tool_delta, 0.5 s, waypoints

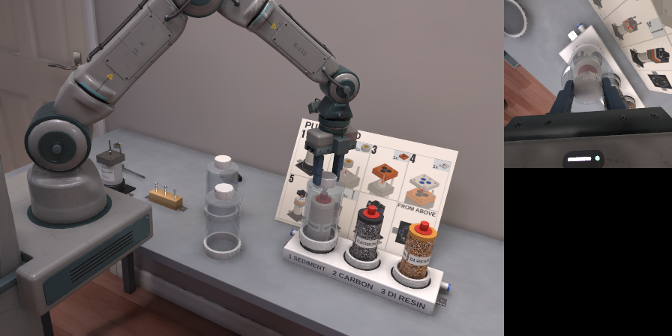R 201 472 939, 1 100 0, 88 -1 47, 43. Base. Camera 1497, 2 44 90, 100 -6 0

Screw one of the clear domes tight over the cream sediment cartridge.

R498498502501499624491 B500500500
